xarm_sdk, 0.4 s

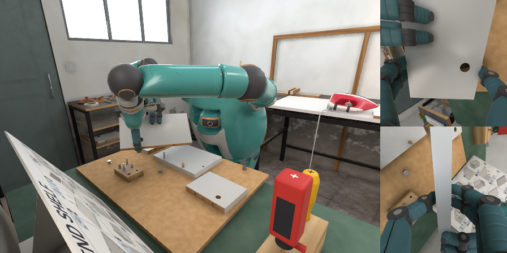R 490 55 197, 40 57 -72, 32 64 69, 13, tips 0 -15 145, 12 15 146, -12 15 146. L 556 49 185, -41 -58 -71, 41 58 -71, 104, tips 0 61 146, 12 -60 147, -12 -60 147. Base. Camera 874 567 391, -69 -64 -32, -67 74 -3
right.set_servo_cartesian([489.7, 54.9, 196.7, 135.9, 4.2, 149.2])
right.set_gripper_position(86)
right.move_thumb(0.0, -14.7, 145.1)
right.move_index(11.5, 15.3, 146.2)
right.move_middle(-11.5, 14.9, 145.9)
left.set_servo_cartesian([555.6, 49.0, 185.1, -134.9, 0.0, 145.0])
left.set_gripper_position(701)
left.move_thumb(0.0, 61.1, 146.3)
left.move_index(11.5, -60.0, 147.3)
left.move_middle(-11.5, -60.0, 146.9)
base.move(0.0, 0.0, 0.0)

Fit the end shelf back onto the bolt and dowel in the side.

right.set_servo_cartesian([489.0, 54.5, 197.6, 135.9, 4.2, 149.3])
right.set_gripper_position(0)
right.move_thumb(0.0, 12.6, 128.8)
right.move_index(11.5, -6.9, 135.8)
right.move_middle(-11.5, -6.4, 135.5)
left.set_servo_cartesian([555.5, 49.2, 185.3, -134.9, -0.2, 144.9])
left.set_gripper_position(695)
left.move_thumb(0.0, 62.6, 146.2)
left.move_index(11.5, -60.2, 147.2)
left.move_middle(-11.5, -60.7, 147.4)
